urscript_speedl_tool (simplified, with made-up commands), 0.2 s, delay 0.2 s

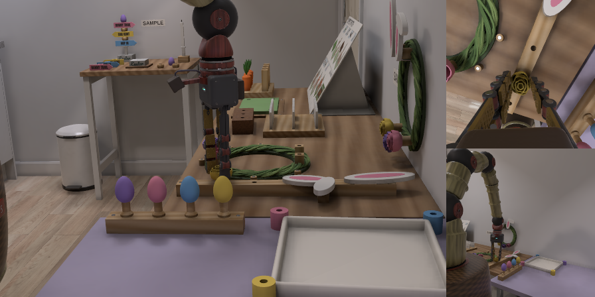R -19 337 1093, -1 100 0, 30 0 -95, 33. Base. Camera 1196, -1 27 96, 100 4 0

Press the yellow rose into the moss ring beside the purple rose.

speedl(in_tool([0.043, -0.137, -0.115, 0.00, 0.00, 0.00]), a=5)
rq_move(200)
set_base([0.000, 0.000, 0.00])
